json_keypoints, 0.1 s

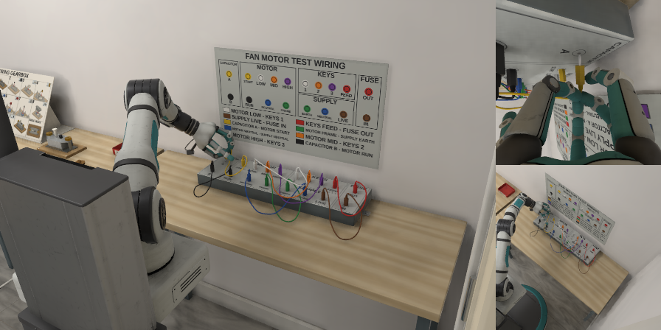R 750 208 100, 45 -68 -59, 66 -20 73, 0, tips 0 -5 133, 29 -10 147, 6 4 134, -5 5 134, -111 -36 129. Base. Camera -489 -626 814, 75 47 -46, 50 -86 -5
{"arm": {"points": [695.9, 289.2, 170.5, 743.1, 210.2, 92.9, 756.3, 206.2, 107.5], "thumb": [0.0, -5.0, 132.8], "index": [29.0, -9.8, 147.2], "middle": [6.0, 4.4, 134.3], "ring": [-4.6, 5.0, 133.6], "little": [-111.3, -36.1, 129.4]}, "base": [0.0, 0.0, 0.000]}

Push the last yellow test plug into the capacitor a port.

{"arm": {"points": [695.6, 289.7, 168.2, 740.5, 211.3, 88.1, 758.2, 206.1, 107.7], "thumb": [0.0, 12.1, 115.4], "index": [29.3, -9.7, 147.2], "middle": [-6.5, -9.4, 117.5], "ring": [7.2, -9.4, 117.4], "little": [-111.1, -36.4, 129.7]}, "base": [0.2, 0.0, 0.000]}
